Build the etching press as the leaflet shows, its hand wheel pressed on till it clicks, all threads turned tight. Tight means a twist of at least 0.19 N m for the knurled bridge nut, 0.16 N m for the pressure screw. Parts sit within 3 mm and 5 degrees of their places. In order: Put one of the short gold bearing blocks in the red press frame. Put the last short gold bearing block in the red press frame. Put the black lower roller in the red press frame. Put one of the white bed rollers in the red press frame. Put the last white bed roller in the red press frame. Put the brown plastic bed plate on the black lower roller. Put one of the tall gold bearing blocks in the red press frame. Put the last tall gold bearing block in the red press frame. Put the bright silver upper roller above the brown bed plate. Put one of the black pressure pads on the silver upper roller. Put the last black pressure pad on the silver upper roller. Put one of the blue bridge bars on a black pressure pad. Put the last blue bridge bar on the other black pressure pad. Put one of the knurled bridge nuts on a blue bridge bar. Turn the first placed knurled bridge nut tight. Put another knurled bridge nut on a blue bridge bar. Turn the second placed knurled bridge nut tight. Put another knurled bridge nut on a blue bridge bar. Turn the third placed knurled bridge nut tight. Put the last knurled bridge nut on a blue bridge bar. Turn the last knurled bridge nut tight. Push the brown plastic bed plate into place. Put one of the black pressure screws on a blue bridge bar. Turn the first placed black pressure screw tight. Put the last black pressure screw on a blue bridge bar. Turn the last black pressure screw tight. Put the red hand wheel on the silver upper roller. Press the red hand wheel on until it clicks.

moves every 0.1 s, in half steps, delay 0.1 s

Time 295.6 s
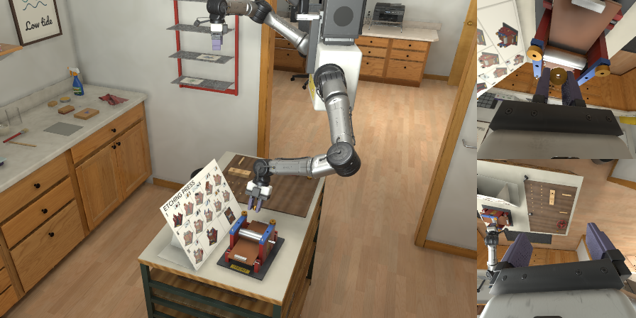C531 R479631730500600500505500600094e530600792 L522757575480593469592508462023e599685559

L511482451535492485500
L511486451535492485500e490434481
L511490451534494487500e491452488
L511492451536494487500e500472494
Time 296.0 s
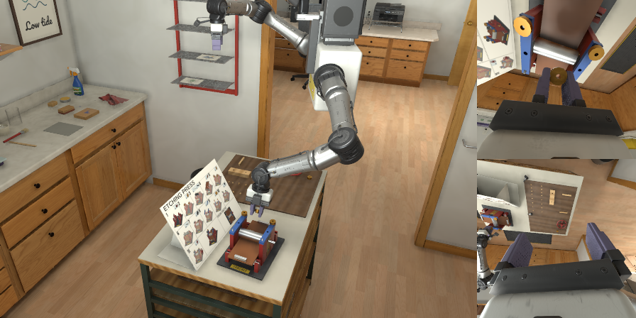C531 R478631730500600500505500600094e530600792 L524754565491599494595507469023e598668553

L511494451536492487500
L513498452535492485500
L510500453535492485500
L511502451534492487500
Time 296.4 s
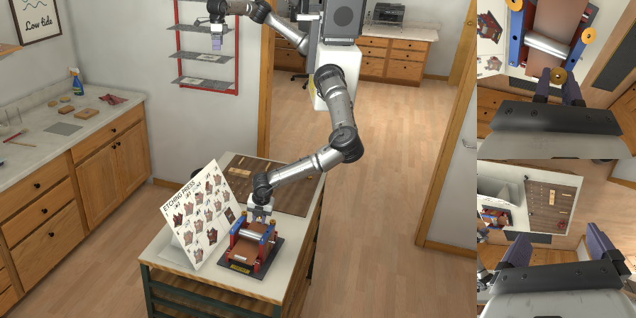C531 R479631730500600500505500600094e530600792 L527753554500598520597505476023e598667553

L511510451534494487500
L510522453533494486500
L506542464527494489500
L506560477518496492500
